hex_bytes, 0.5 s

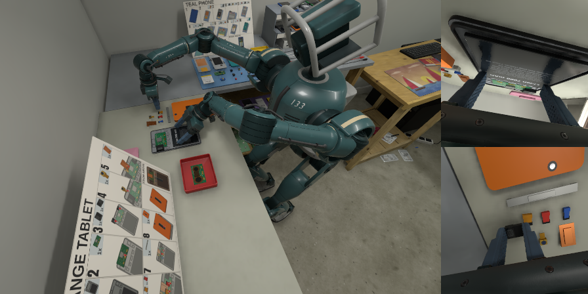R -310 632 749, 0 100 0, 26 0 -97, 26. L -185 642 574, -72 66 -20, 26 0 -97, 86. Base. Camera 1516, -1 79 61, 100 1 0

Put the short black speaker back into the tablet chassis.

79CD847B0800800800FFF80080080080080080036F800800800
